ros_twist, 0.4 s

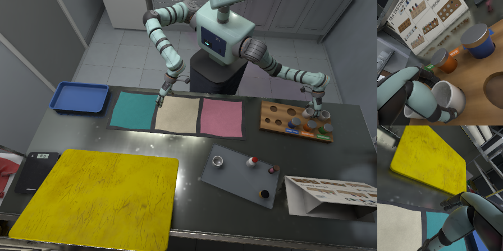R 557 62 194, 0 0 -100, 100 0 0, 81, tips 13 -10 103, 18 89 104, 3 90 105. L -31 680 53, 0 1 -100, -51 -86 -1, 47, tips 14 -9 104, 18 -69 106, 3 -69 105. Base. Camera 906 530 1055, -33 -29 -90, -68 73 1

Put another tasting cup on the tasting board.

right_twist: {linear: {x: 0.000, y: 0.000, z: 0.000}, angular: {x: 0.00, y: 0.00, z: 0.00}}
right_gripper: {position: 0.081}
right_thumb: {thumb_x: 0.000, thumb_y: 0.000, thumb_z: 0.000}
right_index: {index_x: 0.000, index_y: 0.000, index_z: 0.000}
right_middle: {middle_x: 0.000, middle_y: 0.000, middle_z: 0.000}
left_twist: {linear: {x: 0.000, y: 0.000, z: 0.000}, angular: {x: 0.00, y: 0.00, z: 0.00}}
left_gripper: {position: 0.054}
left_thumb: {thumb_x: -0.002, thumb_y: 0.052, thumb_z: 0.005}
left_index: {index_x: 0.003, index_y: -0.037, index_z: 0.003}
left_middle: {middle_x: -0.001, middle_y: -0.024, middle_z: 0.003}
cmd_vel: {linear: {x: 0.000, y: 0.000}, angular: {z: 0.000}}
